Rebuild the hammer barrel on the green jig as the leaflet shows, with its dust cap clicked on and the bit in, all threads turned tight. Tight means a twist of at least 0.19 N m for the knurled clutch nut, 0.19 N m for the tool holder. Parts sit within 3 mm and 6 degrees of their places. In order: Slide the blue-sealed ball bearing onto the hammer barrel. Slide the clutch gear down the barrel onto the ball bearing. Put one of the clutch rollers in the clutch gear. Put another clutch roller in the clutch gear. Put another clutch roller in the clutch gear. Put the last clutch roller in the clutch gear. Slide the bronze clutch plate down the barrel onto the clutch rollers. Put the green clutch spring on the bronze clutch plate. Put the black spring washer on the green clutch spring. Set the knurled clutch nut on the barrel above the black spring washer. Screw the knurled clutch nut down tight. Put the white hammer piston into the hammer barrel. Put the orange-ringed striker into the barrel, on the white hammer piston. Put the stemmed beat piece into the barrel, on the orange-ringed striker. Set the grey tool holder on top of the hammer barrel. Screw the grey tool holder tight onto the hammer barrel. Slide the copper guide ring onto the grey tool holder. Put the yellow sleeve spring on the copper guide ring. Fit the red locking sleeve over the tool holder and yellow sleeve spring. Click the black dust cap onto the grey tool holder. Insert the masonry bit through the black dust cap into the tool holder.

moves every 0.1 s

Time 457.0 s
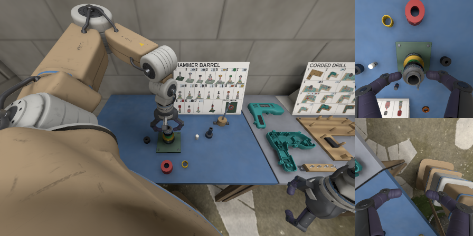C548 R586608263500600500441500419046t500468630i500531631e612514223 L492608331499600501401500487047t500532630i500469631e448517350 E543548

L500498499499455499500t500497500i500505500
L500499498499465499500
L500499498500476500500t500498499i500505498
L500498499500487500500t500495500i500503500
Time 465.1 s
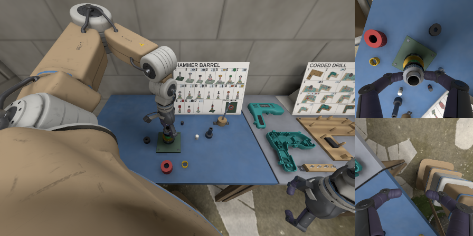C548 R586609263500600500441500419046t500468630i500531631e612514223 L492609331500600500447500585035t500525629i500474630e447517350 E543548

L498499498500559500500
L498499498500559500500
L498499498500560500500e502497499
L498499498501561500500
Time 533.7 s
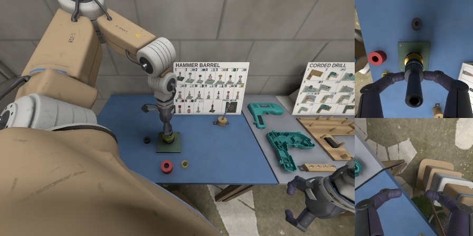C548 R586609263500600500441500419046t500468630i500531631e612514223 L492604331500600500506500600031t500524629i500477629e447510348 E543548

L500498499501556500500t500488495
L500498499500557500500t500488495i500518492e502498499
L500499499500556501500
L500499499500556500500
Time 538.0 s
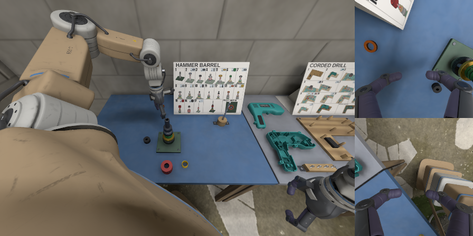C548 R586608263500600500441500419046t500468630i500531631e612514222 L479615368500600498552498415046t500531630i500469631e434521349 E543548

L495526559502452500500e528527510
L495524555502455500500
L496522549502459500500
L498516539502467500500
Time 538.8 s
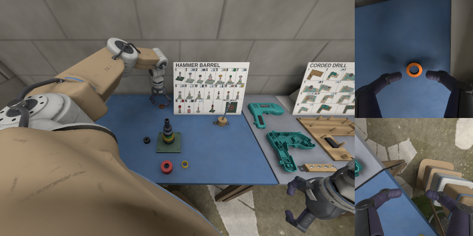C548 R586609263500600500441500419046t500468630i500531631e612514222 L476629399500600499599499485046t500531630i500469631e455537352 E543548

hold
hold
hold
hold
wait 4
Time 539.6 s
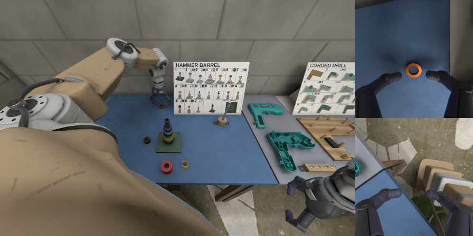C548 R586609263500600500441500419046t500468630i500531631e612514222 L477629399500600500599500485046t500531630i500469631e455537352 E543548

L499504498
L499510498
L499512497
L500509497501499500500t500492500i500506500
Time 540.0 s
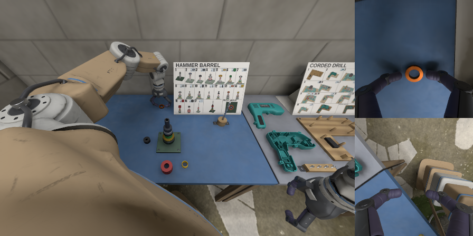C548 R586609263500600500441500419046t500468630i500531631e612514222 L476634399500600500599500485046t500531630i500469631e456540352 E543548

L500504497t500488500i500512500
L500501497t500492500
Lt500498501i500504501
Lt500502499i500501499
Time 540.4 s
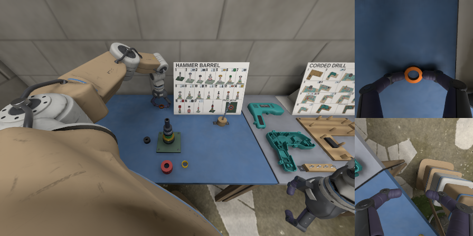C548 R586609263500600500441500419046t500468630i500531631e612514223 L476634399500600500599500486033t500524630i500475630e456540353 E543548

Lt500500498i500504498
Lt500498498i500507497
L500500498
Lt500496500i500507499
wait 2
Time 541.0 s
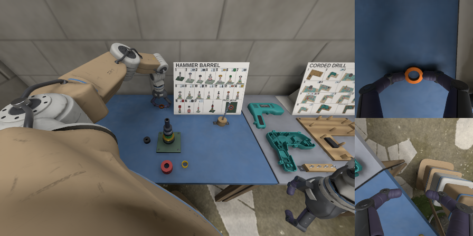C548 R586609263500600500441500419046t500468630i500531631e612514223 L476635399500600500599500486032t500524629i500476629e456541353 E543548

hold
L499496498
L499491496
L499481489500499500500t500495499i500508498
L499472479500497500500
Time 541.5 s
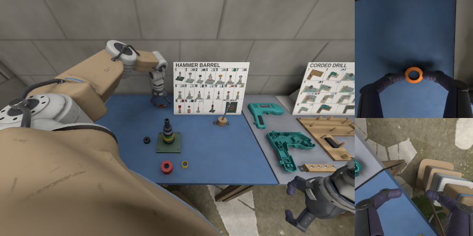C548 R586609263500600500441500419046t500468630i500531631e612514222 L476631397500600500599500486032t500525630i500476630e452537352 E543548

L498465465500495500500
L498462452500493500500
L500459447499492500500e466481492
L502459447499492501500e476475491
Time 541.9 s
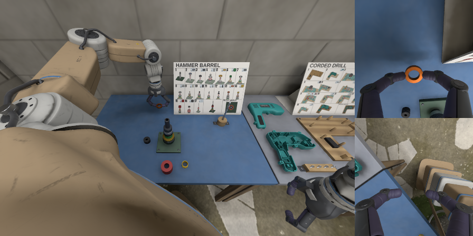C548 R586609263500600500441500419046t500468630i500531631e612514222 L476616380501600502600499496031t500524630i500477630e435529350 E543548

L505459447499492501500e485472491
L507459446498491500500e492472491
L510459447498491500500e499471492
L513459448498492501500e507465491
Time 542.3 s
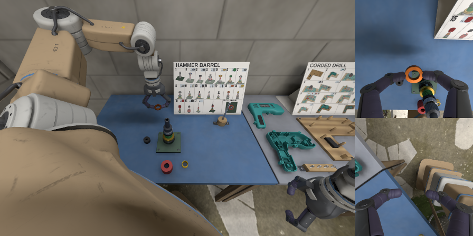C548 R586608263500600500441500419046t500468630i500531631e612514223 L479599359501600502600499508031t500524630i500477630e428517346 E543548

L518459449498492501500e515461490
L521461450498491501500e520460488
L523473452498491501500e525467491
L523486456498492501500e528477495
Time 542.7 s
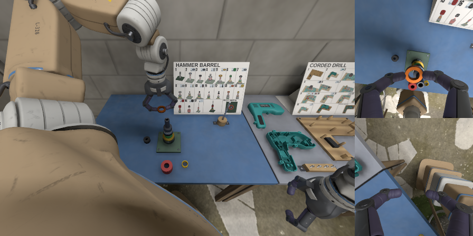C548 R586608263500600500441500419046t500468630i500531631e612514223 L487584339500600502598499520031t500524630i500477630e435501341 E543548

L516503471498495500500e523492501
L508514486
L502512494
hold
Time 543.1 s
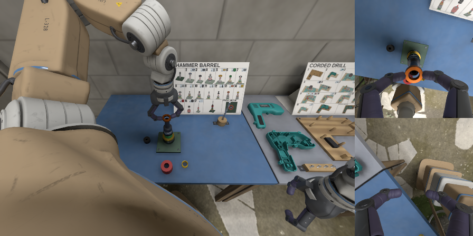C548 R586609263500600500441500419046t500468630i500531631e612514223 L492588331500600501597500525031t500524630i500477630e442500342 E543548

hold
L500498498499500500500
hold
hold
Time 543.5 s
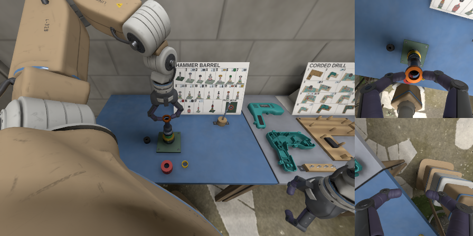C548 R586609263500600500441500419046t500468630i500531631e612514223 L492588331500600500597500525031t500524630i500477630e442500342 E543548

hold
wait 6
L500500499t500494497
L500501499
L501502499501500500500
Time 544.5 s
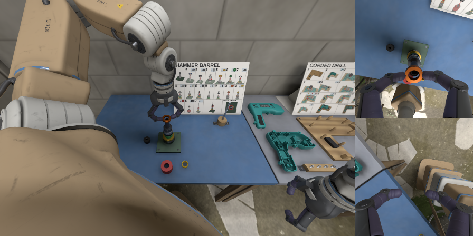C548 R586609263500600500441500419046t500468630i500531631e612514223 L492589331500600500597500525031t500524630i500476630e442500343 E543548

L500502498
L500502498
L500501498
L500500498
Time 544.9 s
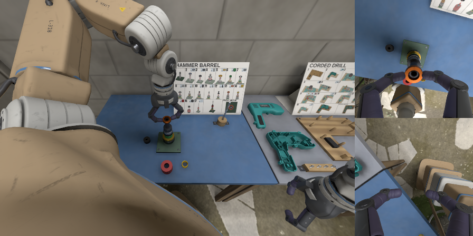C548 R586609263500600500441500419046t500468630i500531631e612514223 L492590331500600500597500525031t500524630i500476630e443501343 E543548

hold
hold
L500511499
L500523499
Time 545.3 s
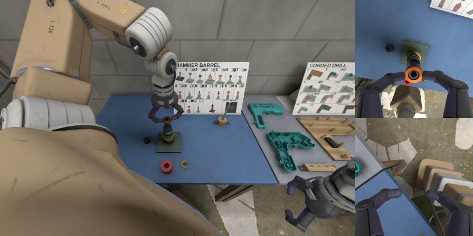C548 R586609263500600500441500419046t500468630i500531631e612514223 L492592331500600501597500525031t500524630i500476630e444502344 E543548

L500525499
L499519499t500496499i500506498
L499509498t500499499i500502499
Lt500501500i500499500
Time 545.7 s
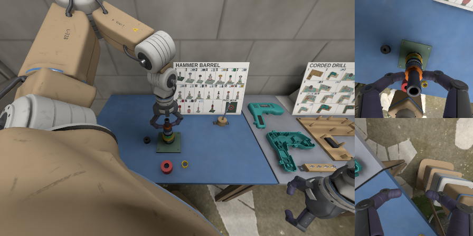C548 R586609263500600500441500419046t500468630i500531631e612514223 L492601331500600500597500525032t500524630i500476630e447507346 E543548

L500499498t500503500i500497500
Lt500505500i500495500
Lt500506500i500494500
Lt500504500i500496500
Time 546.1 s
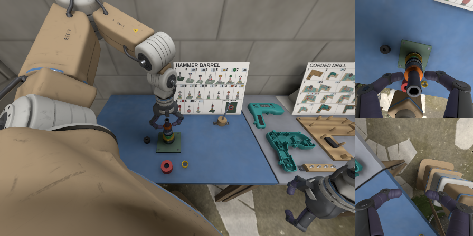C548 R586609263500600500441500419046t500468630i500531631e612514223 L492601331500600500597500525041t500529630i500472631e447507346 E543548

hold
hold
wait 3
L504496486500499500500
L512496473500497500500t500498500e525489496
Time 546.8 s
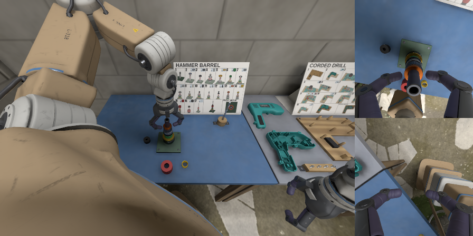C548 R586609263500600500441500419046t500468630i500531631e612514223 L493601329500600500597500525045t500531630i500470631e448506346 E543548

L528503469500490500500t500496500i500504499e547492495
L541513469500482500500t500497500i500503500e562501494
L540524462499474499500t500497500i500503499e567512491
L531532457499471499500t500501500i500500501
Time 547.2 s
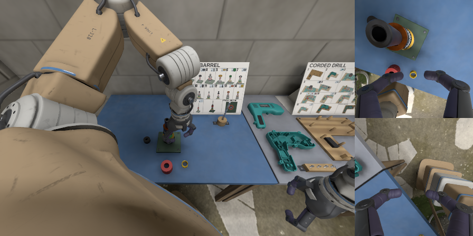C548 R586609263500600500441500419046t500468630i500531631e612514223 L506606315499600501588500547039t500527630i500472630e472506343 E543548

L516540459499475499500t500501500i500500501
L504544467500483499500t500501500
L499538480500490499500i500501500
L498528492
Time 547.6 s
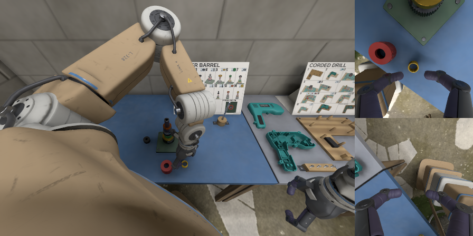C548 R586608263500600500441500419046t500468630i500531631e611514223 L510623302499600500572501570040t500528630i500472631e492520339 E543548

L499514498
hold
L499499499500500499500
hold
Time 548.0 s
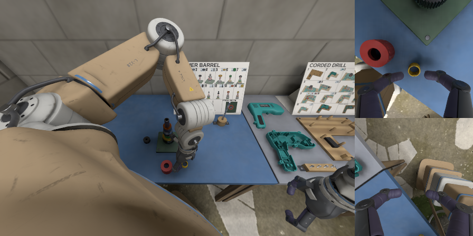C548 R586608263500600500441500419046t500468630i500531631e612514223 L510627301499600500571500570039t500528630i500473631e492524339 E543548

hold
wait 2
L499499500
L499499501
hold
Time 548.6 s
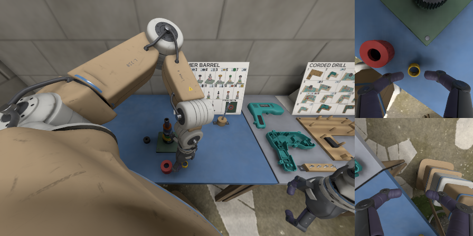C548 R586608263500600500441500419046t500468630i500531631e612514223 L510627302500600500571500570039t500528630i500473631e492524339 E543548

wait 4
L499499499
hold
hold
L499505499
L500511499t500494500i500506500
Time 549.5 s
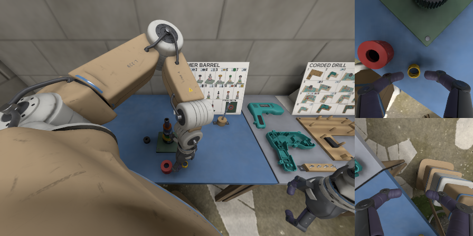C548 R586608263500600500441500419046t500468630i500531631e612514223 L510629302500600500571500570039t500528630i500473631e492525340 E543548

L500513498t500488500i500512500
L499509498i500512500
L499505499t500492500i500505500
L499501499t500504499i500502498
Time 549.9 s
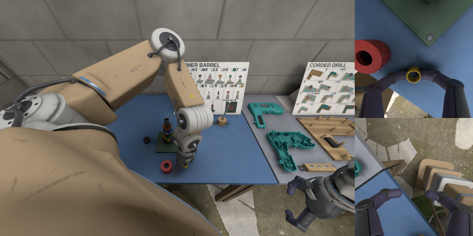C548 R586608263500600500441500419046t500468630i500531631e612514223 L510633302500600500571500570024t500519631i500479632e493529340 E543548

Lt500503498i500505496
Lt500500498i500509495
Lt500497498i500507497
Lt500494498i500507498
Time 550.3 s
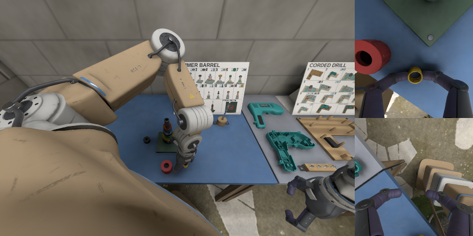C548 R586608263500600500441500419046t500468630i500531631e612514223 L510633302500600500571500570024t500523629i500483629e493529340 E543548

L500497499
L499488499
L499476499i500508498e496477499
L499459499e491461497
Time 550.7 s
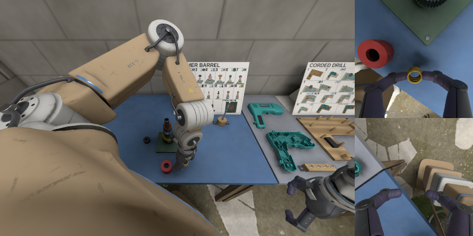C548 R586608263500600500441500419046t500468630i500531631e612514223 L510628302500600500571500570023t500522629i500482630e492525339 E543548

L499446499
L498439501
L497436503
L493437509
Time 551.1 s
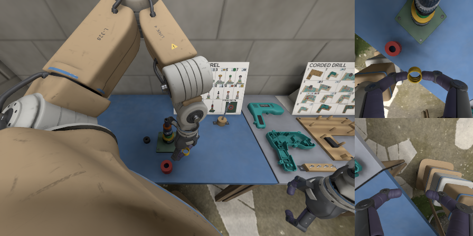C548 R586608263500600500441500419046t500468630i500531631e612514223 L510601303501600500571499570023t500522629i500482631e482504338 E543548

L487441518e447464498
L478454532e438478504
L471471542e438496509
L469487547e445510511
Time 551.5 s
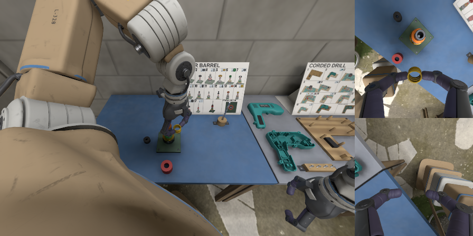C548 R586609263500600500441500419046t500468630i500531631e612514223 L501584318501600500571499570023t500522629i500482631e457494339 E543548

L469497546e454516509
L476505535
L484508522
L492505510
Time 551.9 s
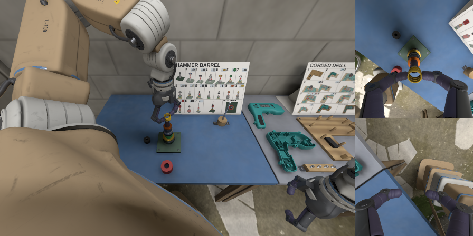C548 R586608263500600500441500419046t500468630i500531631e612514223 L492586331501600499571500570023t500522629i500482631e442500342 E543548

hold
hold
hold
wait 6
L500499498
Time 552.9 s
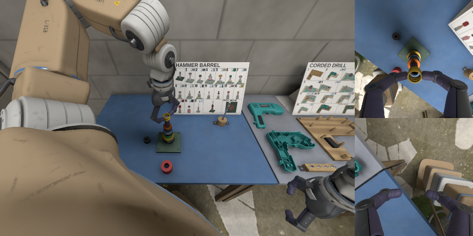C548 R586608263500600500441500419046t500468630i500531631e612514223 L492587331500600500571500570023t500522629i500482631e441501343 E543548

L499499497501501500500t500495499i500508496
L499500497
L500501498
L500502498
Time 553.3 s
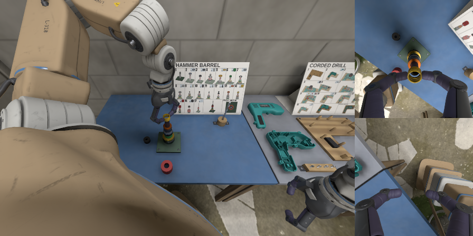C548 R586608263500600500441500419046t500468630i500531631e612514223 L492587331500600501572499569023t500522630i500482631e442501343 E543548

L500502499
L500502499
L500501498
L500500498
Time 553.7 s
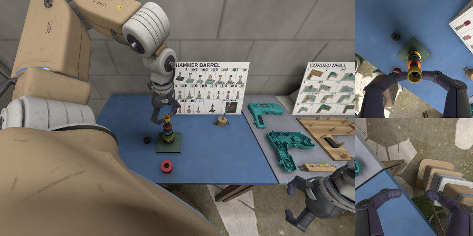C548 R586608263500600500441500419046t500468630i500531631e612514223 L491589331500600500572500569023t500522630i500482631e442502343 E543548

hold
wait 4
L500498497
hold
hold
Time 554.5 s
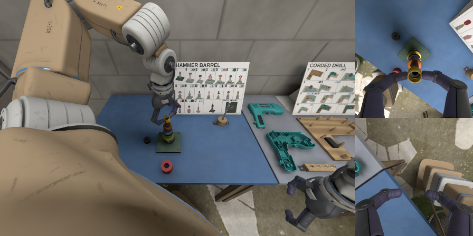C548 R586608263500600500441500419046t500468630i500531631e612514223 L492589331500600500572500569023t500522630i500482631e442502343 E543548

hold
L500509499
L500519499
L500520499
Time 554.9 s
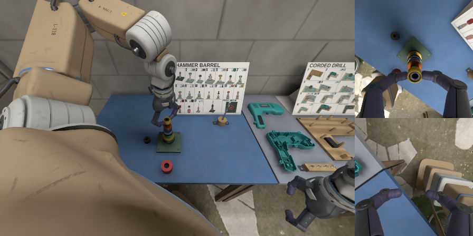C548 R586608263500600500441500419046t500468630i500531631e612514223 L492593331500600500572500569023t500522630i500482631e444504345 E543548

L499514499t500496498i500506497
L499507498t500499499i500502499
Lt500501500i500499500
L500499498t500503500i500497500
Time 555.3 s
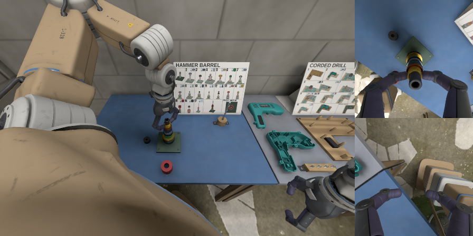C548 R586608263500600500441500419046t500468630i500531631e612514223 L491597331500600500572500569025t500523630i500481631e445506346 E543548

Lt500505501i500495500
Lt500507500i500491499
Lt500503500i500493500
Li500496500
